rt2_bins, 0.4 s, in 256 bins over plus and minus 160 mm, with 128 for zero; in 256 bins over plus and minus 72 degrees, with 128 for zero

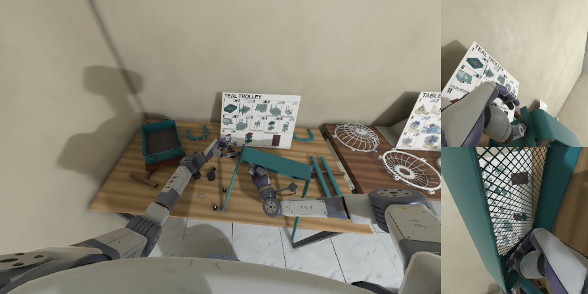R 535 -94 143, 57 67 48, 79 -27 -55, 0, tips 8 50 121, 19 41 121, 6 45 64, -10 43 57, -22 41 51. L 571 -17 159, -9 -100 1, -90 8 -42, 34, tips 15 -22 124, 23 -71 125, 6 -71 125, -10 -41 65, -21 -39 59. Base. Head 5 49. Camera 127 6 679, 65 5 -76, 8 -100 0

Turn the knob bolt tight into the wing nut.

0 128 128 128 128 128 128 255 127 119 129 129 137 130 128 127 132 128 126 131 128 127 132 126 128 125 128 130 121 165 128 128 128 128 128 128 128 128 128 128 129 129 128 128 128 128 128 128 128 128
